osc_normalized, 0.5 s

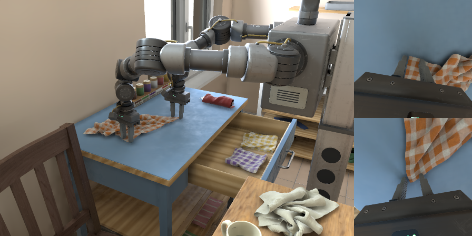R 551 38 776, 3 0 -100, 100 1 3, 32. L 620 324 775, 3 0 -100, 99 -16 3, 32. Base. Camera -115 1179 1385, 46 -78 -43, -87 -50 -1

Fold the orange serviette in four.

[-0.003, -0.007, 0.004, 0.000, 0.000, 0.000, 0.42, -0.004, -0.001, 0.004, 0.000, 0.000, 0.000, 0.42, 0.000, 0.000, 0.000]
